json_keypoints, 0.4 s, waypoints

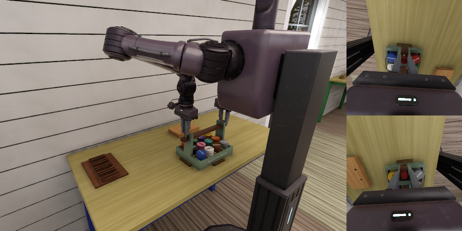R 278 -133 159, 0 0 -100, -100 0 0, 28. L 274 144 179, 0 0 -100, 100 0 0, 16. Base. Camera -340 669 575, 75 -55 -37, -60 -80 0
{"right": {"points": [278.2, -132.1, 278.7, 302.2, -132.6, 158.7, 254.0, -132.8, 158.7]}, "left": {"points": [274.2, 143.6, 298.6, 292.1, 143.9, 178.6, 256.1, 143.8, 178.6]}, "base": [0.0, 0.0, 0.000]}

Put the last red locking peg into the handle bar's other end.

{"right": {"points": [277.8, -133.7, 278.1, 301.8, -133.0, 158.0, 253.6, -133.0, 158.1]}, "left": {"points": [273.8, 144.7, 288.6, 284.3, 143.9, 168.7, 263.9, 143.9, 168.6]}, "base": [-0.4, 0.2, 0.000]}
